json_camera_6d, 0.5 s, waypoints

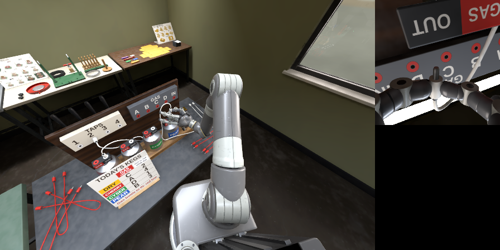R -122 -101 888, -83 -51 24, -51 50 -70, 10, tips 0 -20 158, 30 94 176, 0 13 160, -30 94 176. Base. Camera 1668, 0 -64 -77
{"arm": {"position": [-0.122, -0.101, 0.888], "rotation": [-0.232, 0.701, 0.675, -0.511, 0.502, -0.698], "gripper": 0.010, "thumb": [0.000, -0.020, 0.158], "index": [0.030, 0.094, 0.176], "middle": [0.000, 0.013, 0.160], "ring": [-0.030, 0.094, 0.176]}, "base": [0.000, 0.000, 0.000]}

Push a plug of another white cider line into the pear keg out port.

{"arm": {"position": [-0.121, -0.100, 0.888], "rotation": [-0.232, 0.700, 0.675, -0.511, 0.503, -0.697], "gripper": 0.000, "thumb": [0.000, -0.012, 0.154], "index": [0.030, 0.093, 0.177], "middle": [0.000, 0.001, 0.153], "ring": [-0.030, 0.093, 0.177]}, "base": [0.000, 0.000, 0.000]}
